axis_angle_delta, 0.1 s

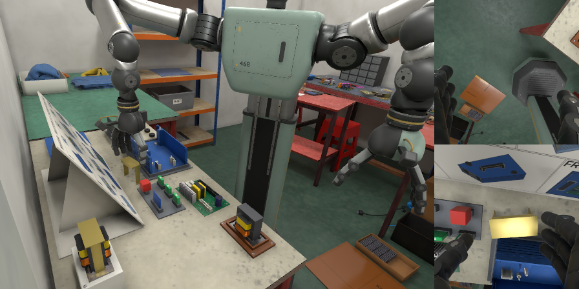R 440 -286 96, 0 0 -100, -28 -96 0, 87, tips 0 -53 145, 23 51 146, 0 52 146, -23 51 147. L 424 364 190, 0 0 -100, 0 -100 0, 126, tips 0 76 145, 23 -74 147, 0 -74 147, -23 -74 147. Base. Camera 990 237 495, -83 -36 -43, -43 90 6

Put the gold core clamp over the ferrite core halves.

right position: 0.0 -0.5 -0.3; rotation: -0.99 -0.09 0.08 0.3; gripper: 8.7; thumb: 0.0 0.0 -0.1; index: 0.0 0.0 0.0; middle: 0.0 0.0 0.0; ring: 0.0 0.0 0.0
left position: 0.0 0.1 0.0
base: 0.0 0.0 0.0
